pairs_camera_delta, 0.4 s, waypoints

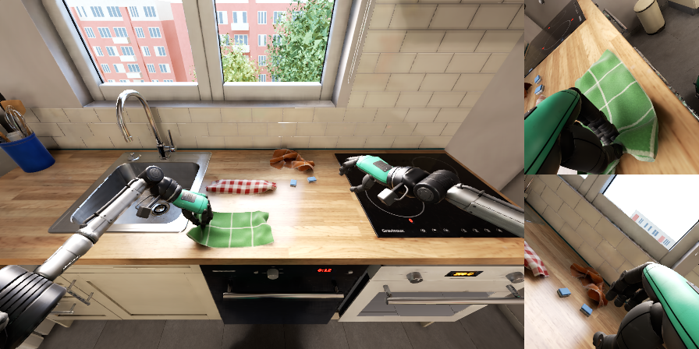R 268 18 611, -21 41 89, -37 -87 31, 42, tips 15 18 124, 21 76 125, 4 75 126, -13 76 121, -28 77 109. L -200 167 660, 5 77 63, -100 4 3, 0, tips 12 -37 124, 18 -50 125, 5 -50 125, -13 -47 122, -27 -49 109. Base. Head 0 39. Camera 734, 0 -77 -63

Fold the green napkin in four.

R: position x=+0 y=+1 z=+0 rotation rx=-0.3 ry=-0.2 rz=-0.3 grip=+1 thumb thumb_x=+0 thumb_y=+0 thumb_z=+0 index index_x=+0 index_y=+1 index_z=+0 middle middle_x=+0 middle_y=+0 middle_z=+0 ring ring_x=+0 ring_y=+0 ring_z=+0 little little_x=+0 little_y=+0 little_z=+0 | L: position x=-30 y=-22 z=-5 rotation rx=-0.2 ry=+4.3 rz=-4.7 thumb thumb_x=+5 thumb_y=-24 thumb_z=-9 index index_x=+2 index_y=+14 index_z=-6 middle middle_x=+0 middle_y=+5 middle_z=-2 ring ring_x=+0 ring_y=+0 ring_z=+0 little little_x=+0 little_y=+0 little_z=+0 | base forward=-1 left=+0 turn_left=+0.0 | head pan=+0.1 tilt=+0.1
